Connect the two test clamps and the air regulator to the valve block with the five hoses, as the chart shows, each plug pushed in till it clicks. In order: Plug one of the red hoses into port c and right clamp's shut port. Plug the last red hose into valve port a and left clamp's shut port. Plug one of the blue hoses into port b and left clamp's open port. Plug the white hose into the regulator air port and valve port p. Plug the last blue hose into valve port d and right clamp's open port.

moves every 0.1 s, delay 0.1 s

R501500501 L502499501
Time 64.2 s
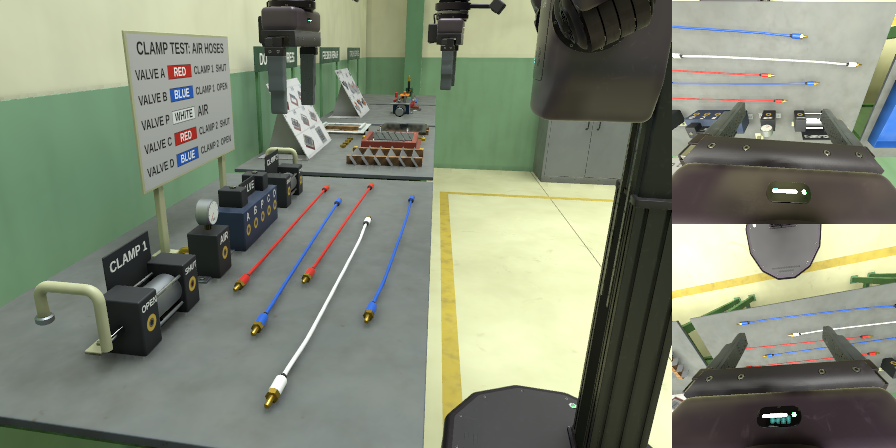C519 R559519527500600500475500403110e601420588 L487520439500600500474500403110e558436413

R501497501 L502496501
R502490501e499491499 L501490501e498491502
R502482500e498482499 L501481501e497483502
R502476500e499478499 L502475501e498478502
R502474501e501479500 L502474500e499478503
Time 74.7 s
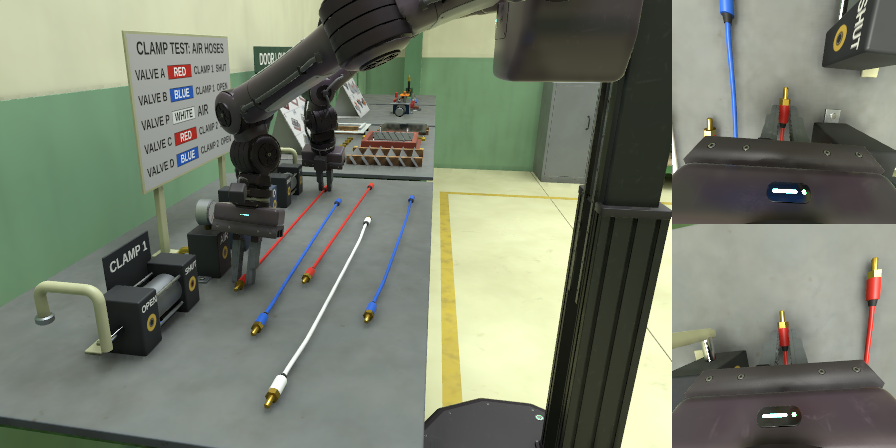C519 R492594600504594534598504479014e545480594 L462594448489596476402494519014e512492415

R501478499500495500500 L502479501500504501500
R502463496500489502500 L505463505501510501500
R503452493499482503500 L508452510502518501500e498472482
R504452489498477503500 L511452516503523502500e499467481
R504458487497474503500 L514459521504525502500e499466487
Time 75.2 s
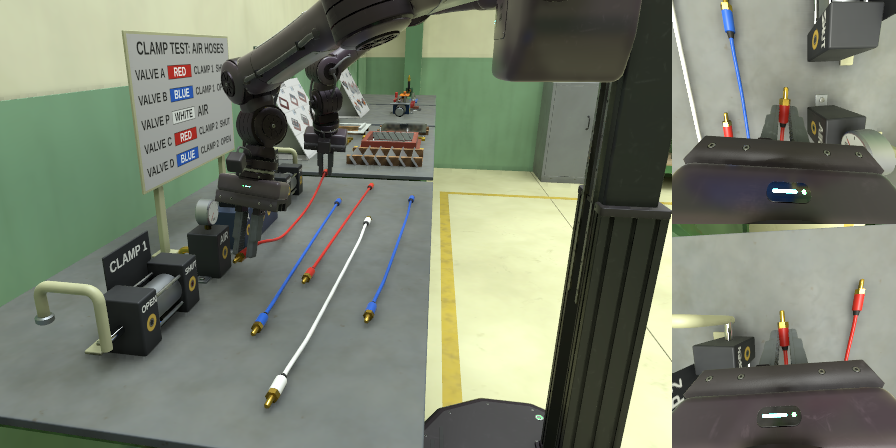C519 R493576598493594532600507500014e554466605 L463576452482597481408491539014e512480406

R503467484497473503500 L516467526504526501500e500474491
R502473481496473503500 L516473531504527500500
R501479478496473503500 L517479537504527500500
R501484475496473502500 L518484541504526500500
R502490472496473502500e512495505 L520491546504526500500
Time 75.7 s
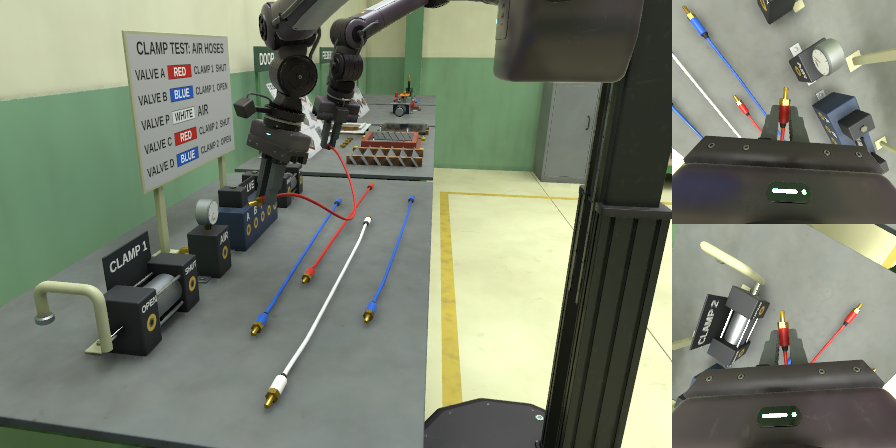C519 R494560588475595517586514549014e568460613 L472561469475597499439485578014e512471404

R501496470496472502500 L521496551504526500500
R500503468496472502500 L521502555504527500500
R500509467497473502500e500511501 L520509557504526501500
R498517468497474503500 L517517557504525502500
R494524470497475504500 L512524554504524502500
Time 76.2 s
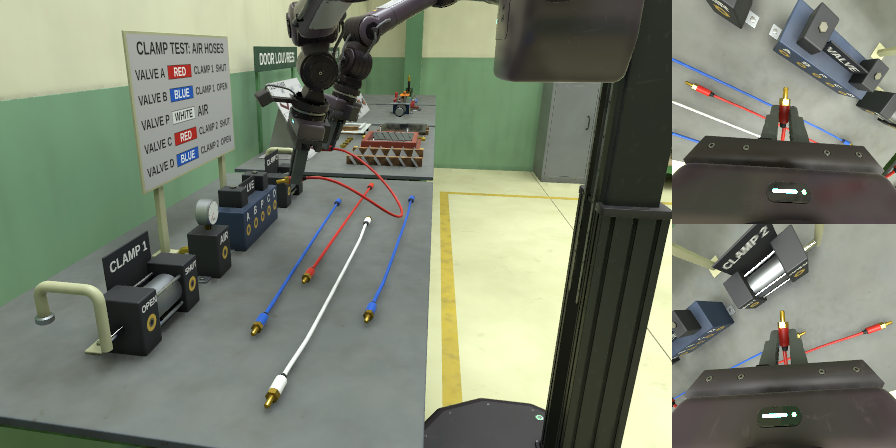C519 R494562571468595495548521585014e570463614 L482562500479596518485479597014e507475419

R489532476498479504500 L504533545503520503500
R484537483499485505500 L495538534503515504500
R483536491499490505500e482524490 L489536522503509504500e502513514
R485530497500495504500e487523491 L487530511502504504500e503514517
R490520500 L490520504501502503500e504514510
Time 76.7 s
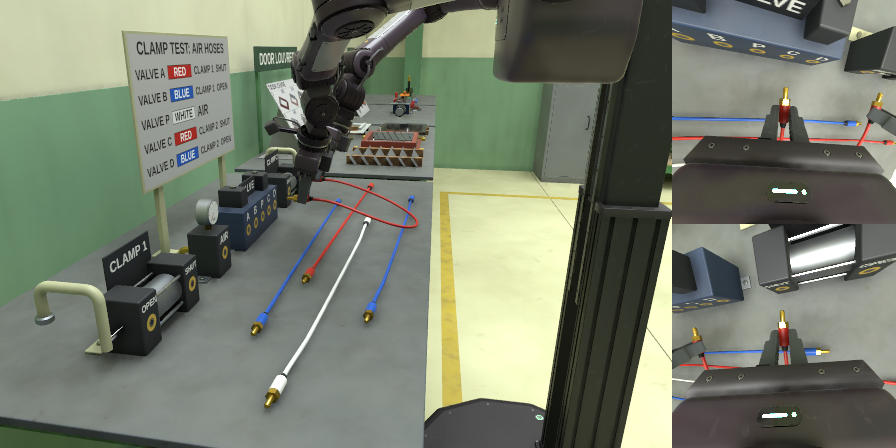C519 R486581562464592482518526595014e561473609 L481581520480594528516474595014e507484434

R494511500500500502500 L494512500e503510505
R498504500 L497505498e501504503
hold
hold
R500499499
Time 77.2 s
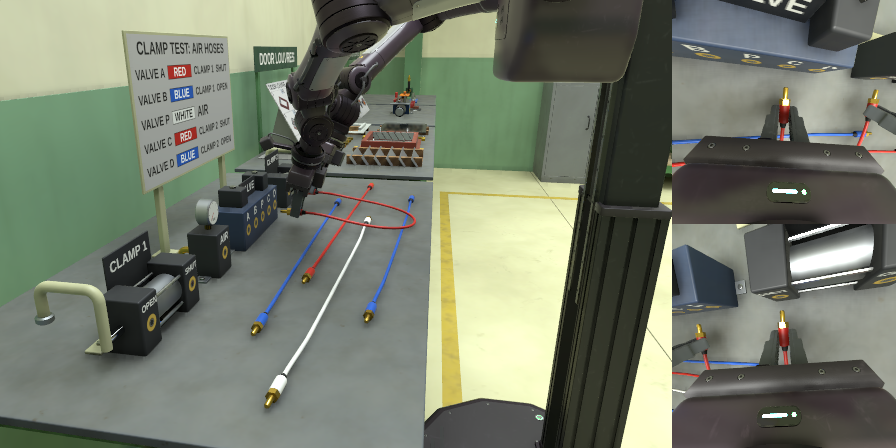C519 R484585562462591481517527595014e560475608 L478586521479593529518474595014e508487435

hold
hold
L500499498
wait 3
L499499499
L497499499
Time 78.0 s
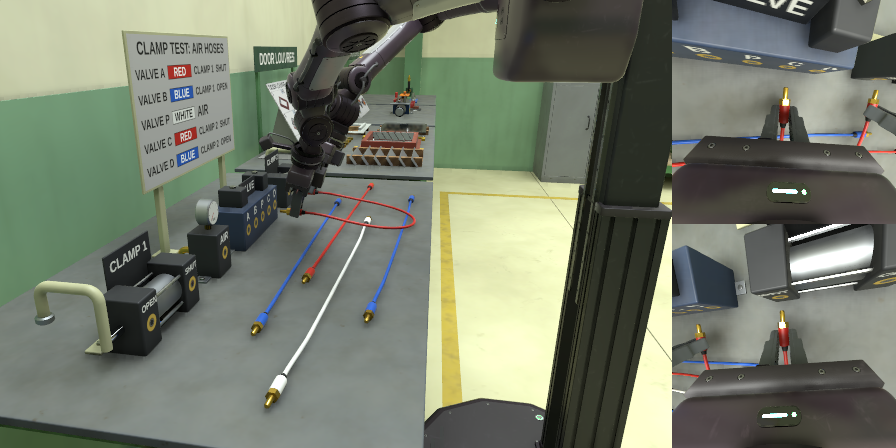C519 R484585562462591482517526595014e559475608 L478586521479593529517474595014e508487435

R500499499500499499500 L496499500
L495499500
R498499499 L496499500
R496499500 L496499500
R495499500 L495498500
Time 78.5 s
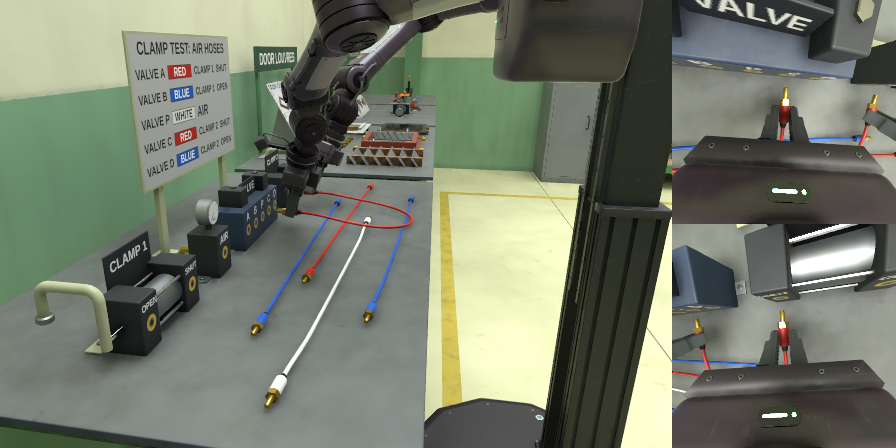C519 R483585562463591481517526595014e558475607 L475586521479593529517474595014e508487436

R496499499 L495499500
R496499499 L496499500
R495499500 L496499500
R495499501 L496499500
R496499501 L495499500
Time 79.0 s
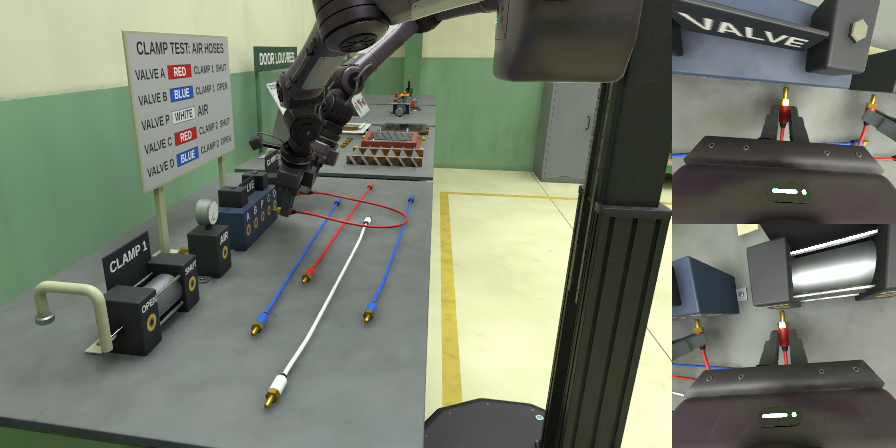C519 R480585562463591481517526595014e557475606 L472586522479593529517474595014e508487438

R496499500 L495499500
R495499500 L495499500
R495499500 L494499500
R493499501 L493499501
R491499501 L491499501
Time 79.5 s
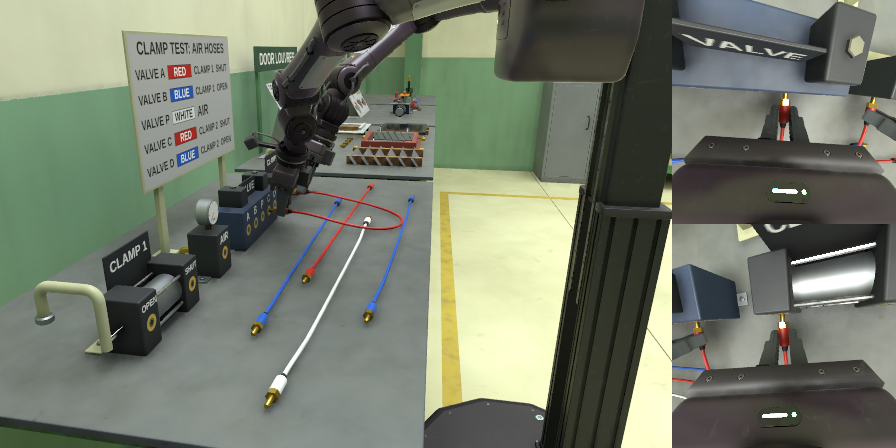C519 R478585563464591481517526595014e555476605 L470585522480594529517474595014e508487440

R490499501501500501500 L491500501
R492499501 L491499501
R489499501 L489500501
R487499502 L487500502501499502500
R486499502 L485500502
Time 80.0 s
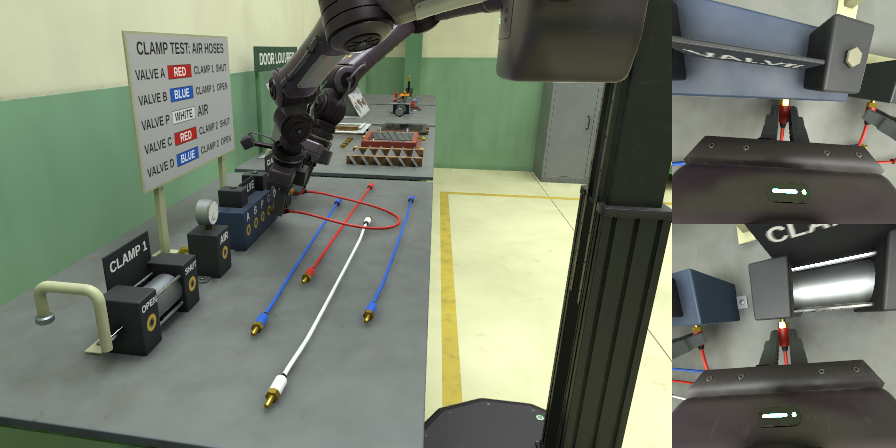C519 R476585563465592481516525595014e553476603 L469585522480594529518475595014e508487441

R484499502 L483500503
R482499503 L484500503
R483499503 L483499503
R498500500500500501500 L498501500500499501500
R498500500500501502500 L498500500501499502500
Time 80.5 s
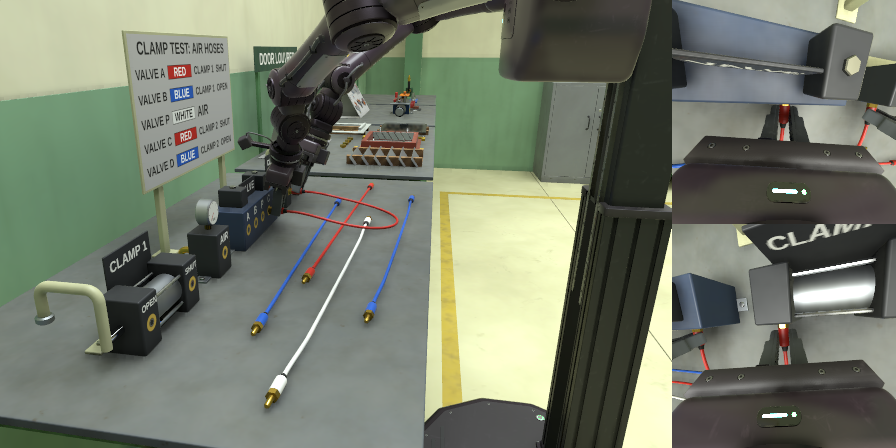C519 R475585563466592481516525595014e553476603 L468585523481594528517475595014e508487442

L498500499501500501500
hold
hold
hold
R501499498500500502500 L501499498501499502500
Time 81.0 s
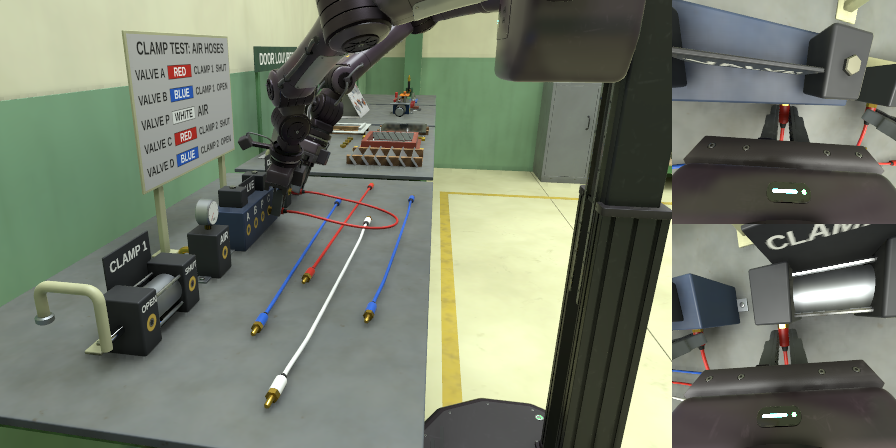C519 R475585563465592481516526595014e553476604 L468586523480594529517474595014e508487441

R506498497 L506499497
R507498497 L507499497
hold
R507498497500500500500 L507498497
L507498497499500500500
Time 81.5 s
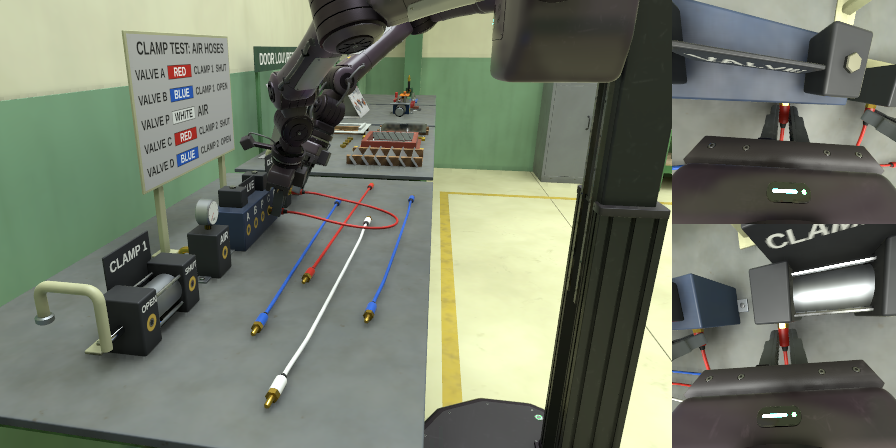C519 R475586563463591481516526595014e555476605 L468586523478593530517474595014e507487438

hold
hold
R504498498500499499514 L504498498500501499514
R502498498 L502498498
R501498498 L501499498500500500500
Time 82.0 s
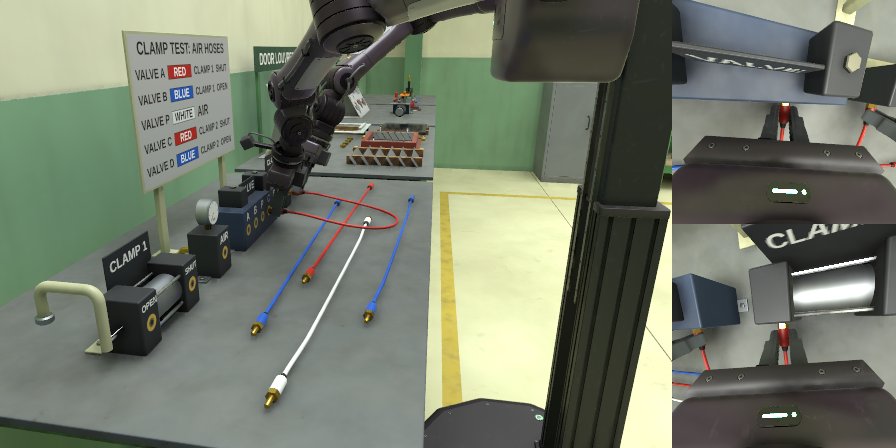C519 R475585563463591481516526595018e555476605 L468586523479593529517474595014e508487439

R502497499500500500500 L502497498
R504492502500502500500 L503491495500498500500
R508485505501505500500 L504485491499495500500
R518480511502512500500 L510481480498488501500
R529479516503520499500 L516479469497481502500
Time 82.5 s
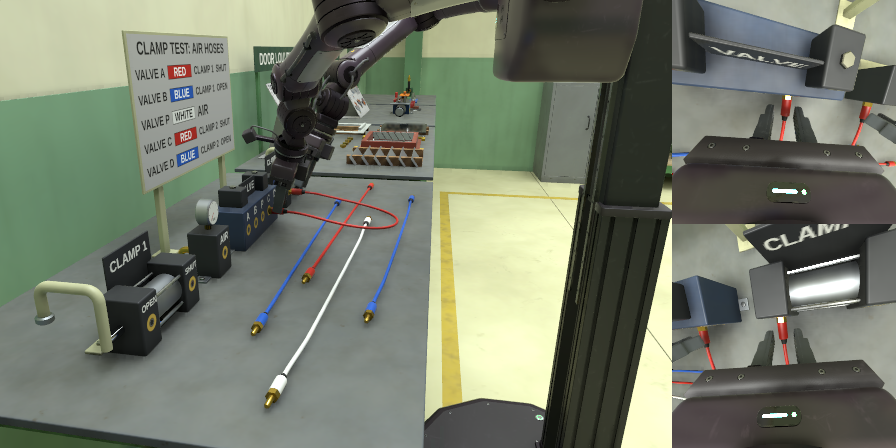C519 R480580566462591486525525594028e560473608 L470580518475593526508476597028e507484434

R533484519504525498500 L518483464496477501500
R531490520504527498500e512494507 L516490463495474501500
R529495521504528498500 L513495463495474500500e500499494
R527497522504528497500 L511498463495474500500
R527499522504527496500 L511499463495474499500
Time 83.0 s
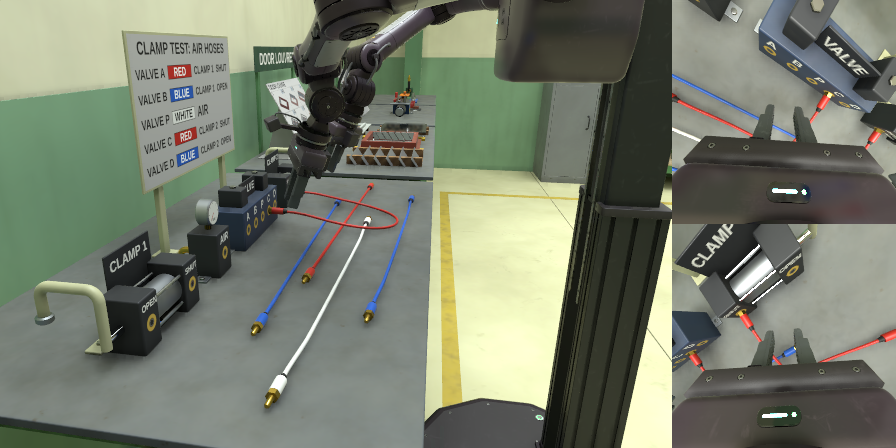C519 R496574578465593512569517570028e569471613 L478574498466594504463483591028e507483426

R527499521503527496500 L512500463495474499500e500499501
R527500521503527496500 L511501463495474499500e498492504
R527501522503527496500 L511501463495474498500e497487507
R526502522502528495500 L512502463495474497500e497486506
R526503521501528495500 L511503464496474497500e497484503
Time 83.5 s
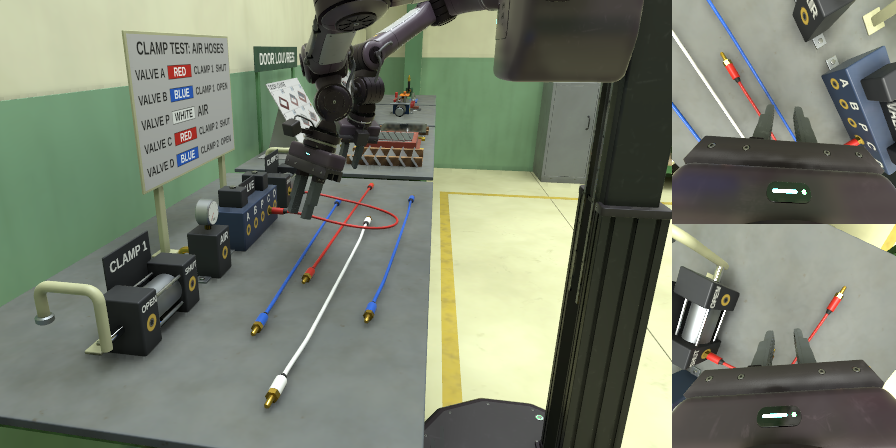C519 R510575591484594530596508526028e569471613 L484575479474594480423492563028e506479426

R526505519501526495500 L511505465496475497500e498487501
R525505517501524496500 L511505467497477497500e499489500
R522504513501520497500 L510505473498481497500e499489501
R517504510500516497500 L508504479498485498500e499492501
R512504507500511498500 L507503486499490498500e500496500
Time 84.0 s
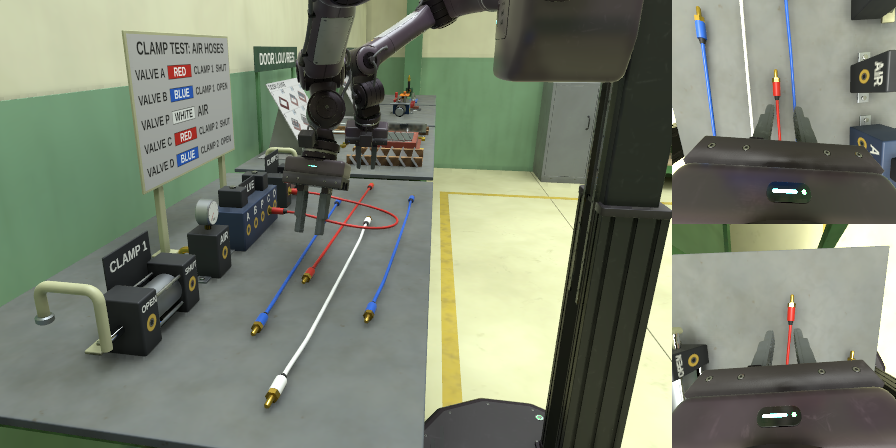C519 R522578600504594534599501485028e570473614 L490578463489594468404498528028e506472425

R508502504500506499500 L504502491499494499500e500498500
R504500500500503499500 L502502495e500500502
Le500501501
R500499499 L501499499
hold
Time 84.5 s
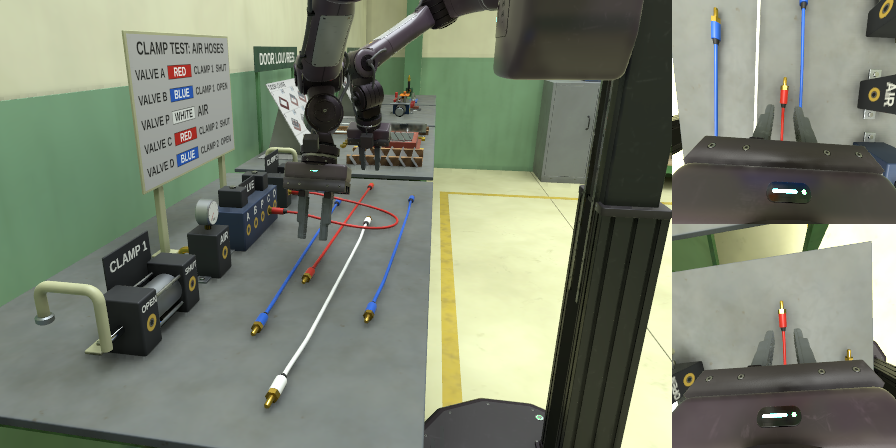C519 R524579601508594533598500478028e569473614 L491579461492594466403500523028e506471425

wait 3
R501498500
hold
R501499499
hold
hold
R502503501 L501503497
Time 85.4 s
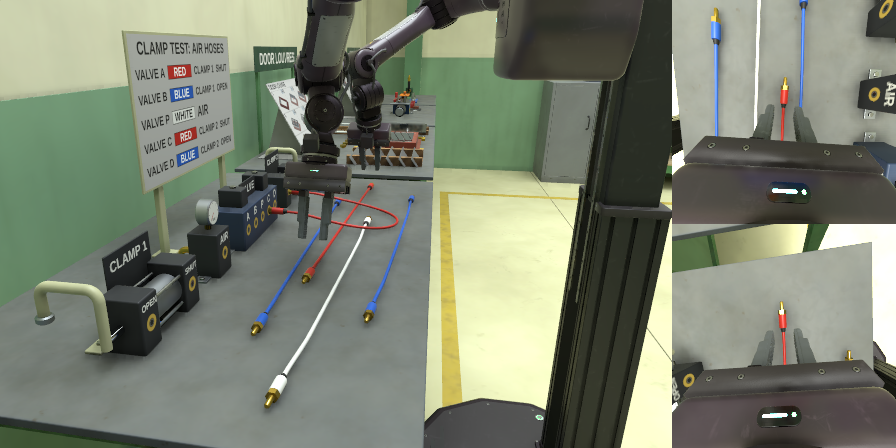C519 R524579601507594533598500478028e570473614 L491579461492594466403500523028e506471425

R502507504 L500508494
R502512507500501500500 L499513491
R502516508 L498516490500499500500
R502517507500501500500 L498518490
R502518506 L499519492
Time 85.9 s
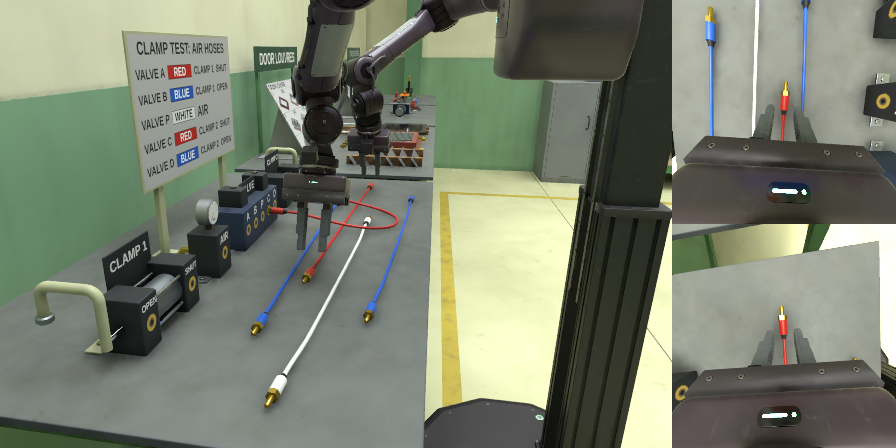C519 R525585605508594533597500477028e569476613 L490585458492594466403500522028e506476424

R501517503500501501500 L500518494
R501514501 L500515497
R501509500 L500510498
R501506500 L501506498
hold
